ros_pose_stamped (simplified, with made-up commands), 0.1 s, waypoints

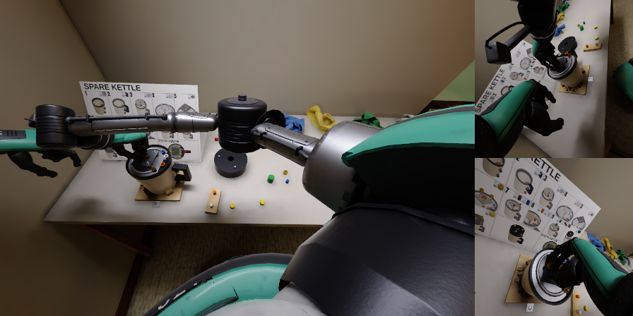R 528 34 169, 0 0 -100, 65 -76 0, 3, tips 13 38 123, 25 60 125, 5 51 123, -10 43 56, -22 42 51. L 545 202 198, 1 0 -100, -16 99 0, 22, tips 15 -21 124, 15 -73 125, 6 -43 74, -10 -40 66, -21 -39 60. Base. Head -32 48. Camera 90 -42 567, 52 -35 -77, -53 -85 3
right_pose: {position: {x: 0.5284, y: 0.0339, z: 0.1693}, orientation: {x: 0.937, y: 0.348, z: 0.001, w: 0.000}}
right_gripper: {position: 0.0030}
right_thumb: {thumb_x: 0.0125, thumb_y: 0.0375, thumb_z: 0.1229}
right_index: {index_x: 0.0250, index_y: 0.0598, index_z: 0.1249}
right_middle: {middle_x: 0.0053, middle_y: 0.0512, middle_z: 0.1226}
right_ring: {ring_x: -0.0099, ring_y: 0.0431, ring_z: 0.0558}
right_little: {little_x: -0.0220, little_y: 0.0420, little_z: 0.0508}
left_pose: {position: {x: 0.5448, y: 0.2017, z: 0.1977}, orientation: {x: -0.080, y: 0.997, z: 0.001, w: 0.003}}
left_gripper: {position: 0.0220}
left_thumb: {thumb_x: 0.0148, thumb_y: -0.0208, thumb_z: 0.1241}
left_index: {index_x: 0.0155, index_y: -0.0725, index_z: 0.1252}
left_middle: {middle_x: 0.0061, middle_y: -0.0431, middle_z: 0.0743}
left_ring: {ring_x: -0.0097, ring_y: -0.0401, ring_z: 0.0660}
left_little: {little_x: -0.0211, little_y: -0.0391, little_z: 0.0598}
base: {forward: 0.0000, left: 0.0000, turn_left: 0.000}
head: {pan: -0.558, tilt: 0.838}

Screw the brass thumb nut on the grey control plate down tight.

right_pose: {position: {x: 0.5295, y: 0.0344, z: 0.1692}, orientation: {x: 0.936, y: 0.353, z: 0.001, w: 0.000}}
right_gripper: {position: 0.0000}
right_thumb: {thumb_x: 0.0116, thumb_y: 0.0377, thumb_z: 0.1228}
right_index: {index_x: 0.0244, index_y: 0.0599, index_z: 0.1249}
right_middle: {middle_x: 0.0052, middle_y: 0.0503, middle_z: 0.1226}
right_ring: {ring_x: -0.0100, ring_y: 0.0433, ring_z: 0.0556}
right_little: {little_x: -0.0215, little_y: 0.0416, little_z: 0.0512}
left_pose: {position: {x: 0.5444, y: 0.2015, z: 0.1985}, orientation: {x: -0.080, y: 0.997, z: 0.001, w: 0.003}}
left_gripper: {position: 0.0222}
left_thumb: {thumb_x: 0.0146, thumb_y: -0.0209, thumb_z: 0.1241}
left_index: {index_x: 0.0154, index_y: -0.0714, index_z: 0.1256}
left_middle: {middle_x: 0.0061, middle_y: -0.0433, middle_z: 0.0742}
left_ring: {ring_x: -0.0098, ring_y: -0.0401, ring_z: 0.0651}
left_little: {little_x: -0.0215, little_y: -0.0397, little_z: 0.0593}
base: {forward: 0.0001, left: 0.0000, turn_left: 0.000}
head: {pan: -0.549, tilt: 0.836}
